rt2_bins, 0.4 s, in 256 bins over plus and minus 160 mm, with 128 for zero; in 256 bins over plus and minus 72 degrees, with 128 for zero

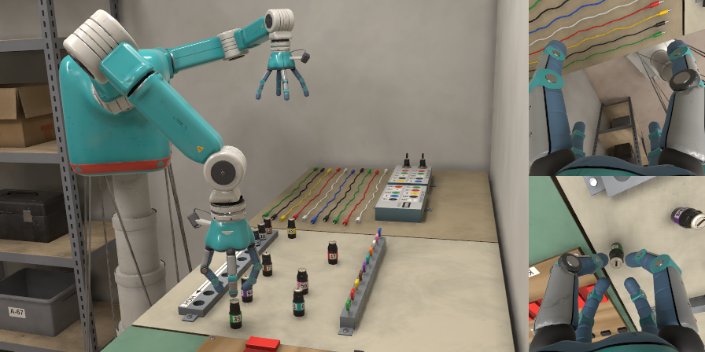R 233 -646 80, -1 0 -100, 100 -4 -1, 31, tips 0 -22 123, 22 0 123, 0 22 123, -22 0 123. L 459 108 342, 0 0 -100, 0 -100 0, 126, tips 0 73 123, 73 0 123, 0 -73 123, -73 0 123. Base. Camera 185 -1582 498, 12 97 -23, 99 -13 -5

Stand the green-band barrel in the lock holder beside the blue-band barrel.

0 129 125 86 128 128 128 215 128 133 128 124 128 128 128 124 128 132 128 127 128 128 128 128 128 128 0 128 128 128 128 128 128 128 128 128 128 128 128 128 128 128
